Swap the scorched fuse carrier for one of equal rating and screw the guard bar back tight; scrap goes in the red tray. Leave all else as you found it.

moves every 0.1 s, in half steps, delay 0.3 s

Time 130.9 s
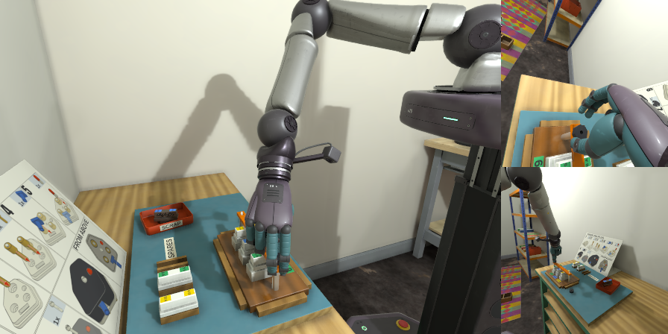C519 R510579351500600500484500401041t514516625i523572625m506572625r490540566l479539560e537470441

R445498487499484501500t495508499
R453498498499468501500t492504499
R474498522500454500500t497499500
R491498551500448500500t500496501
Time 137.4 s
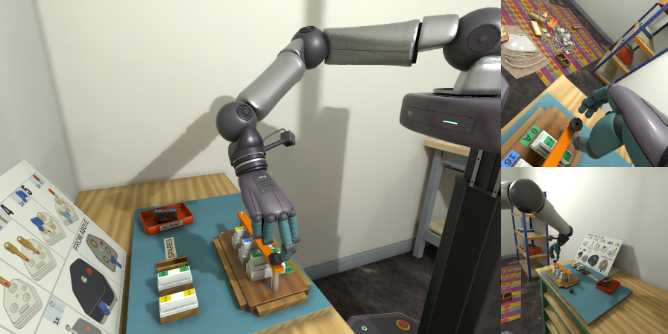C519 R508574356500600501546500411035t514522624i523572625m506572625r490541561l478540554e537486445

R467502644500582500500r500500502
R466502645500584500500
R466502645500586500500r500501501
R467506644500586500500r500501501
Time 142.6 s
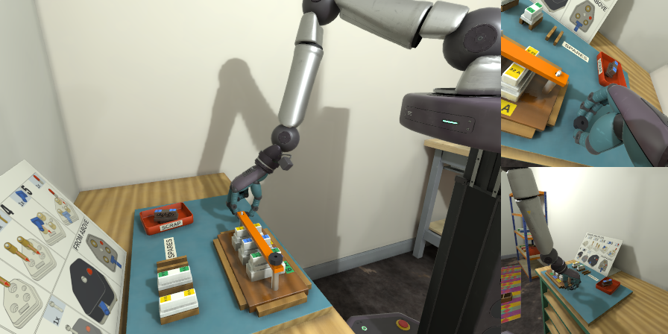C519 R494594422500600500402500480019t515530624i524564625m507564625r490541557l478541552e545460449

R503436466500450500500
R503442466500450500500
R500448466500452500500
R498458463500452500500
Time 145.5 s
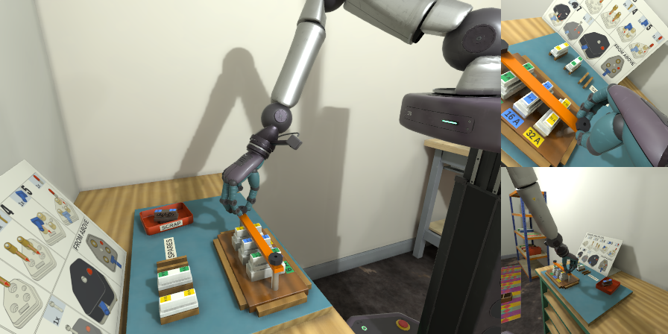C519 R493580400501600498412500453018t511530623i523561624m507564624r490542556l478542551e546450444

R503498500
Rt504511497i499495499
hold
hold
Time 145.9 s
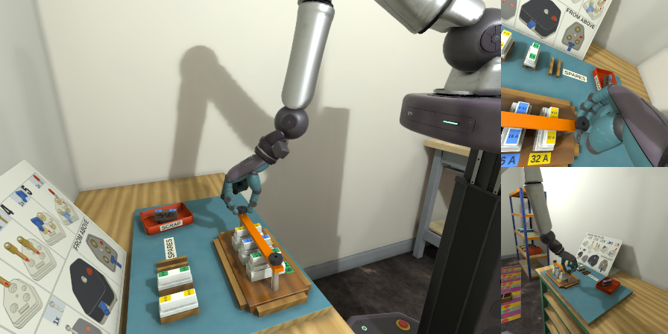C519 R492579401500600499401500510018t515530624i524563625m506564625r490543556l478542551e539442412

hold
R501500499t501507498i499497499m500497499
R500500500t500501500i500499500m500499500
R497498500t500498500i500502500m500502500
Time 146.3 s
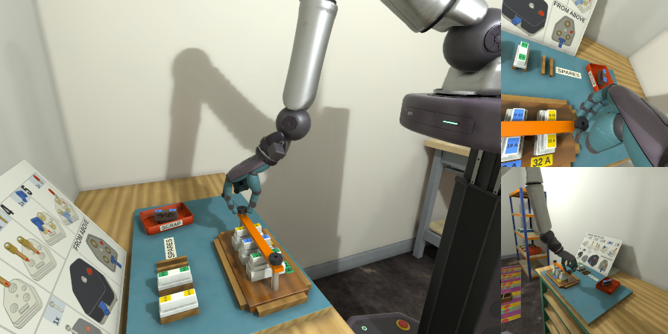C519 R492579401500600500401500517018t516530624i524563625m506564625r490543556l478542551e538442408

R496498501t501497500i500504500m500504500
R493496501t501493500i500508500m500508500r500499501l500499501
R494496503t501493500r500500503
R494496503r500499504l501498505
R493496501t499498500r500497504l501499504
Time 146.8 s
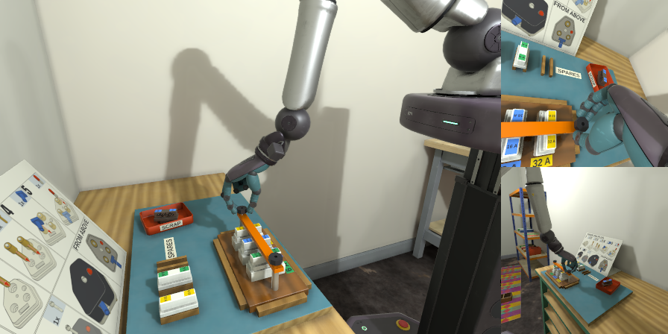C519 R492579401500600500401500517023t515527624i523565625m506565625r490543556l478542551e538442407

R485496487500494500500t499500500m501500500r500498506
R475496474501486499500l500500505
R462498473503480500500r500500504
R455498482501476501500t501503500l501499503
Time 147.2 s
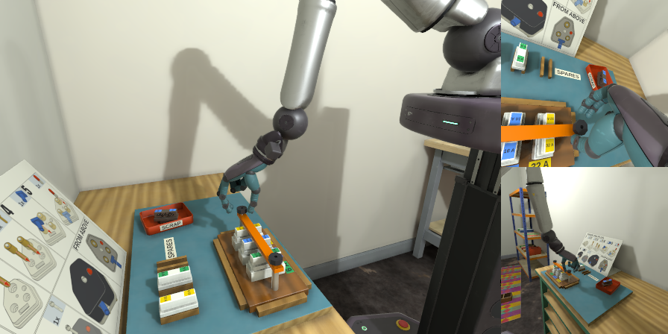C519 R491579401500600500401500517036t516521624i524572625m506572625r490541560l478540555e538442407

R455498505500474500500
R463498528499474501500t500505499r500500501
R482498545499474501500t499505499
R505498551499476501500
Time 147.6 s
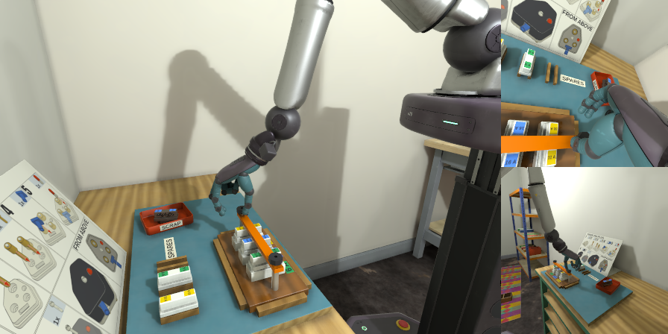C519 R486579397500600501400500508039t515518625i524572625m507572625r490540565l478539559e538443406

R531500540500476500500t497500500
R546500519500474500500t498498500
R552500491500474500500
R546500469500474500500t500496501
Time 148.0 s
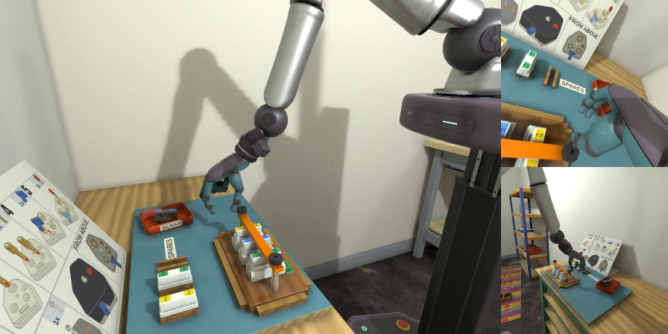C519 R481579402500600500400500495032t516525624i524572625m507572625r490540566l479539559e538445417

R529500452500474500500t500495501
R509500444500474500500t503496501
R487500446500474500500t505499501
R468500459499476501500t506502500
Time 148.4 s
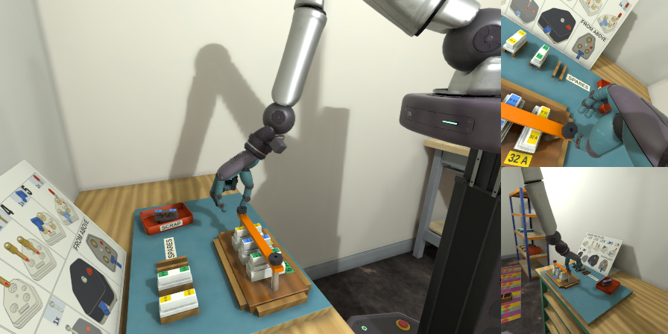C519 R488579403500600501402500481033t511524624i524572625m507572625r490540566l479539559e541445427

R456500484499476501500t505505500
R452498508499476501500t503506499
R467498532500476500500t501506499
R485498548500476500500t498505499
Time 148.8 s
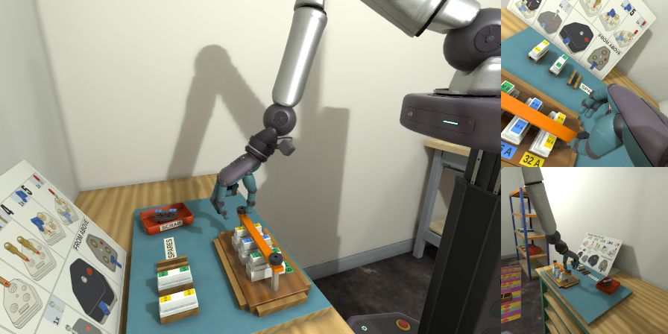C519 R488579395500600501405500468041t515516625i524572625m507572625r490540566l479539559e540446427

R514498548500474500500t496502500
R535498539500474500500t495499500
R551500515499474501500t496496501
R555500491500474500500t498493501
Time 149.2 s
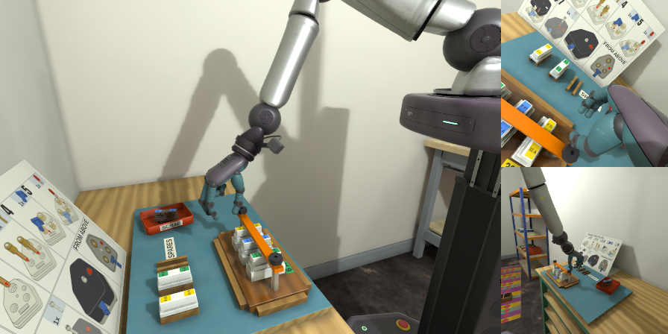C519 R482579398500600500411500454031t519526623i524572625m507572625r490540566l479539559e544452441

R546500467499474499500t500493501
R532500449499474499500t503493501
R509502444499476499500t506497501
R488500448500476500500t506501501
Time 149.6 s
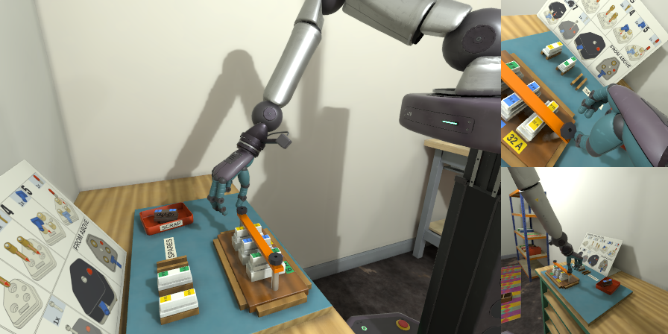C519 R487579402499600501417500444031t511526623i524572625m507572625r490540566l479539559e548454450

R468500464500476500500t505505500
R456500484499474501500t502508500
R457500514499474501500t500509499
R468498536499474501500t496507499
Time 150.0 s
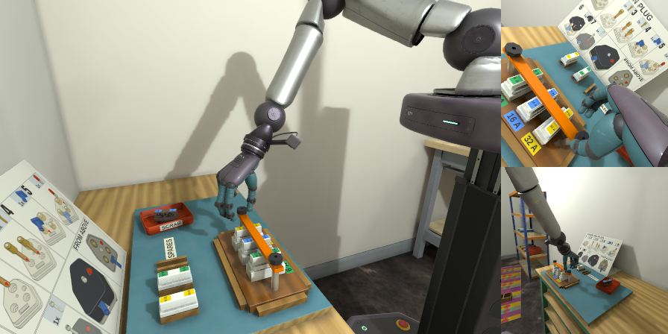C519 R490579394500600500426500433043t515514625i524572625m507572625r490540566l479539559e548457451

R492498549500476500500t495503499
R519498548500476500500t495499500
R541500530500474500500
R552500513500476500500t499495501
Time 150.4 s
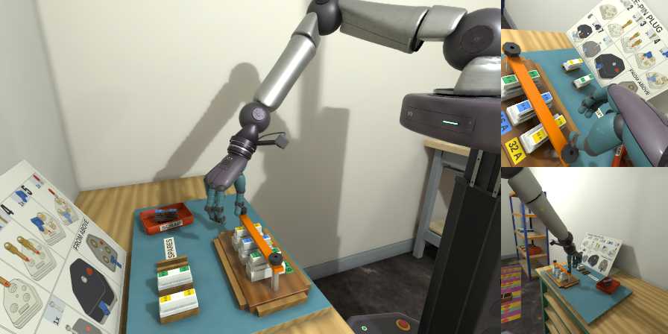C519 R484579393500600500436500423032t519525624i524572625m507572625r490540566l479539559e549467457

R542500501500482500500t500494501
R528500495t503495501
R514500495t504497501
Rt504499500
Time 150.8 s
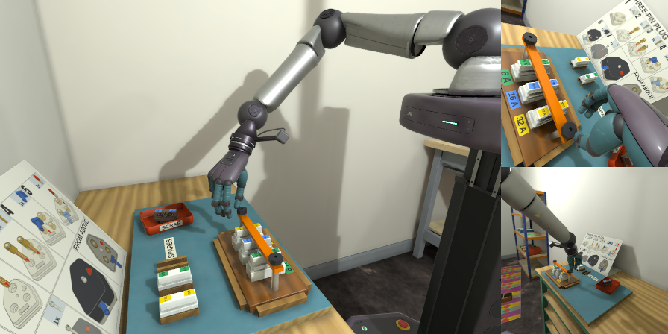C519 R487579400500600500447500415031t511526624i524572625m507572625r490540566l479539559e556473466

Rt504500500
hold
R504498496t503501500
R512498483t503502500
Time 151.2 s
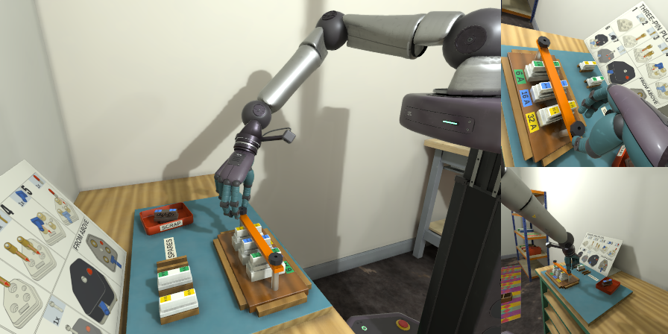C519 R491579399500600500450500413037t513520625i524572625m507572625r490540566l479539559e558474467

R519498468
R510498453t502503500
R495498449
R471498459t501505499
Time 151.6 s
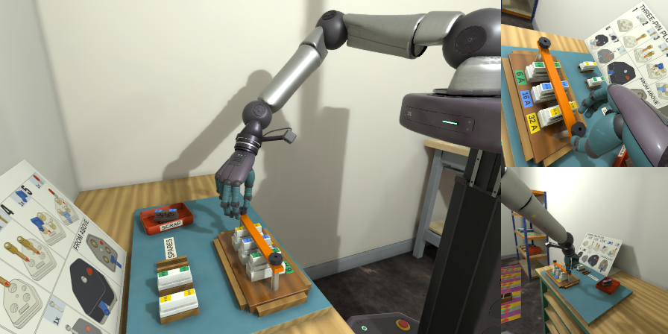C519 R491579399500600500450500413038t515519625i524572625m507572625r490540566l479539559e557473467

R454498478t499506499
R450500509
R457500533t496503499
R485500548t498499500
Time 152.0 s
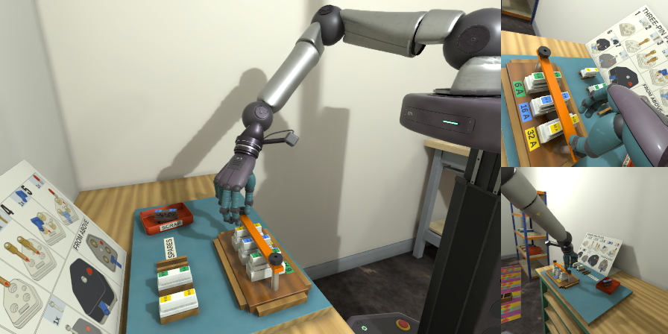C519 R491579391500600500450500413037t519520625i524572625m507572625r490540566l479539559e553471463

R511498551t498497500
R535498536t499496501
R549500519t500495501
R542500506t501494501
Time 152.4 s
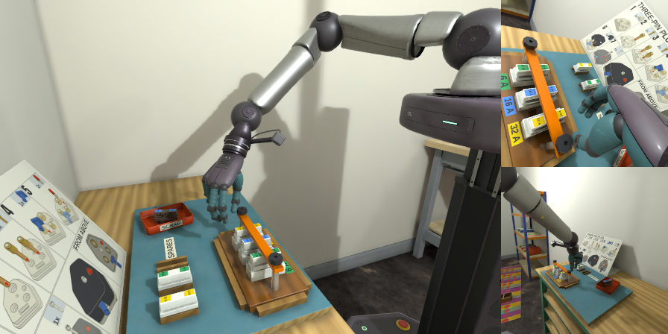C519 R485579397500600500450500413031t515526623i524572625m507572625r490540566l479539559e554475464

R528500498499500499500t504495501
hold
Rt504500500
Rt503501500
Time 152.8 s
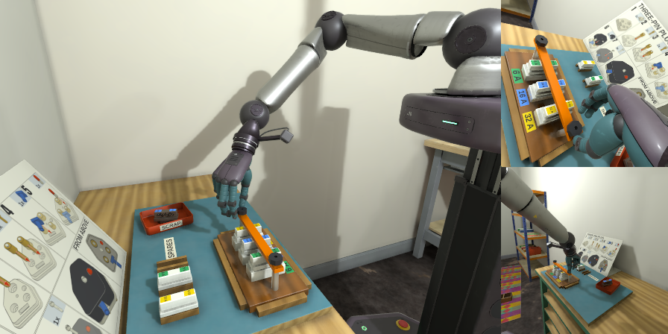C519 R490579400500600500450500413037t512520624i524572625m507572625r490540566l479539559e557474467

Rt502502500
R504498496t502503500
R512498483
R519500468t501504500
R510500453
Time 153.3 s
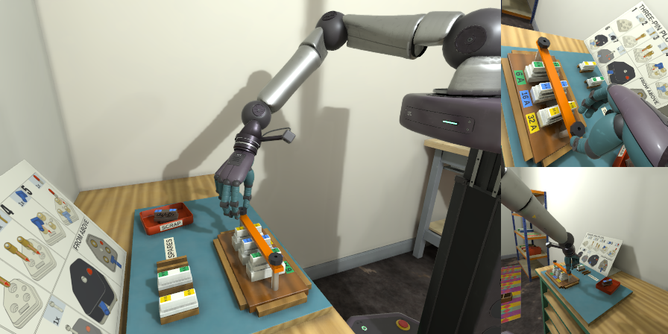C519 R491579399500600500450500413038t516518625i524572625m507572625r490540566l479539559e558474467

R495500449t501506499
R469498460t500507499
R452498480
R450498509
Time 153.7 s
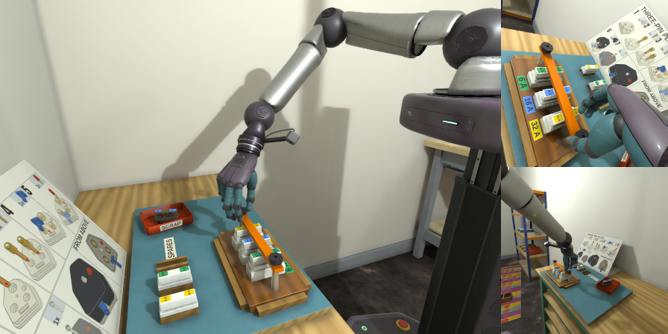C519 R493579395500600500450500413039t517518625i524572625m507572625r490540566l479539559e556472466

R457498533501496501500t496501500
R470500535500484500500t498498500
R480500531500468500500
R501500530499454501500t499497500
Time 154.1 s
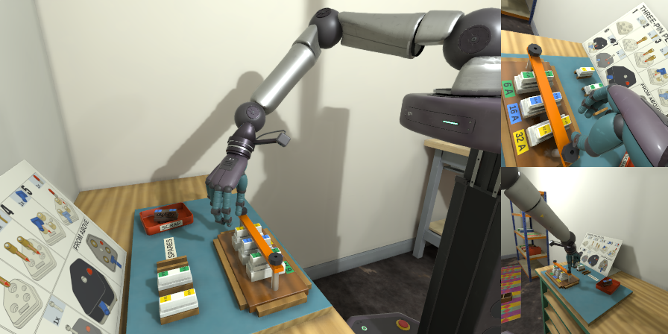C519 R486579392500600500450500413032t517525624i524572625m507572625r490540566l479539559e551473461

R524498536499448501500t500498500
R549500533500446500500
R562502523500442500500t500501500
R552504511500422500500t500505499i500497499m500498499r500500499
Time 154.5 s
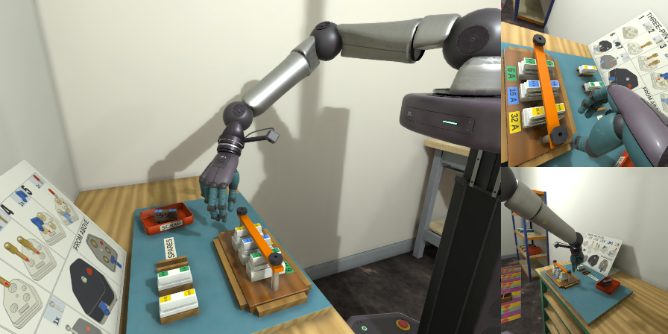C519 R483579397500600500465500406035t515522624i524572625m507572625r490540566l479539559e553481464

R531502503500400500500t500500501i500499500m499500500r499500500
R513500499500382500500t500505499i500497499m500497499r500500499
R503498497500374500500t501511498i499495499m500495499r500500497l500500498
R501498496500370500500t500499500i500501500m500500501r500500501l500501500
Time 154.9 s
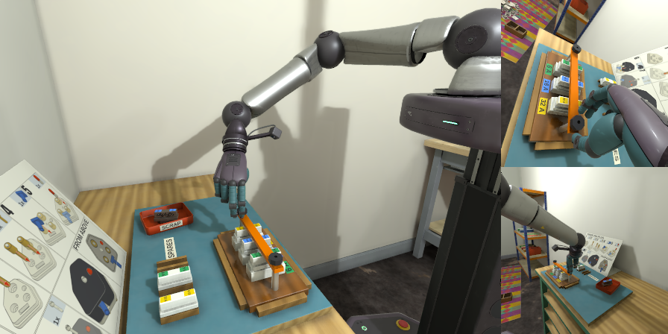C519 R491580401500600500499500400032t515524624i524570625m507571625r490540566l479539559e556486468

R500498497501370499500m500502501r500500501l500500501
R501496496501370499500t499492501e426508393
R500496497501376499500t500497500
R500496497501408499500t500499500
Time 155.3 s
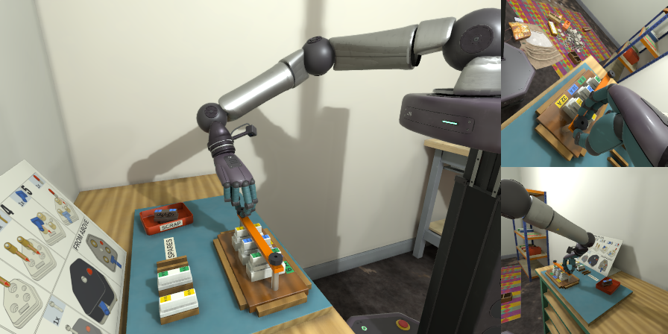C519 R492580401499600500561500421026t516528624i523568625m506569625r490540565l479539559e546491457

R500500497501446499500
hold
Rt500505500i500496500m500494500
Rt500512500i500489500m500488500
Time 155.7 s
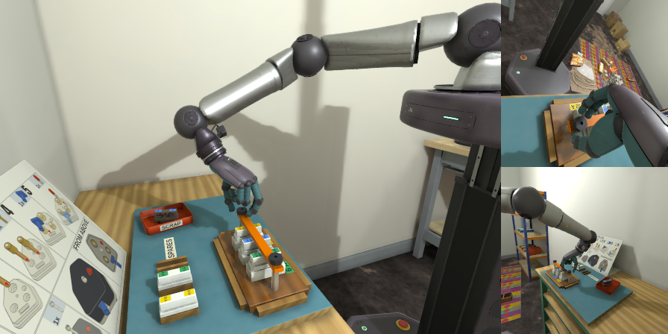C519 R492580401500600499596500473033t515523624i523571625m506571625r490540566l479539560e535491441

hold
Rt500502500i500501500m500499500
R501498501t501506498i499500499m500498498r500501498l500501498
Rt501513495i499496498m499495496r500500497l501500497
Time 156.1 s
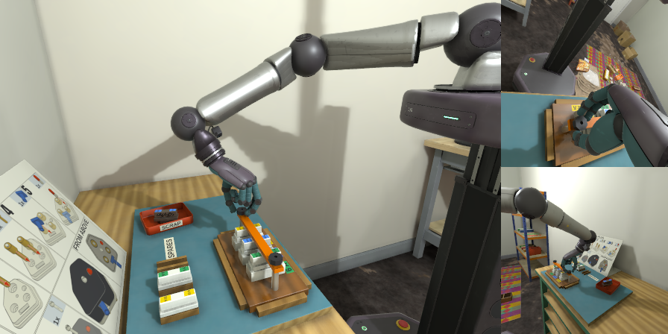C519 R492580401500600500597500476021t515529624i524565625m506564626r490540566l479539560e534491440

Rt501514495i499493498m499493496l501500497
Rt501515496i499491498m500491497r500500497l501500497
Rt501514496r500500497
Rr500500497l500500498
Rr500500497l500500498
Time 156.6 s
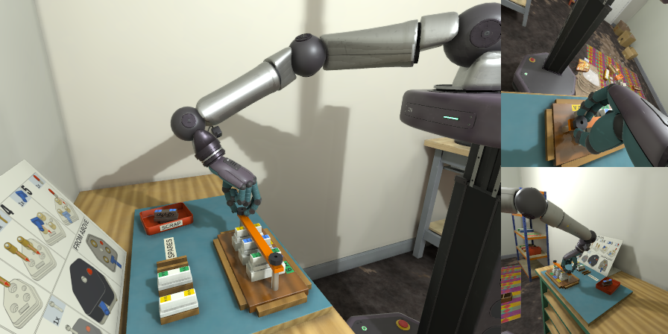C519 R491580401500600500597500476019t515531624i524565625m506564625r490540563l479539557e534491440

Ri499493498l500500498
Rr500501497l500501498
hold
hold
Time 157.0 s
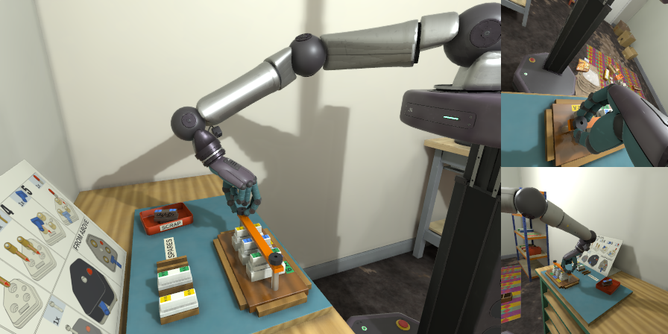C519 R492580401500600500597500476018t515531624i524564625m507563625r491540559l479539554e535491440

Rr499501499l500501499
hold
R503496503
Rr500501499l500501499
hold
R501498501
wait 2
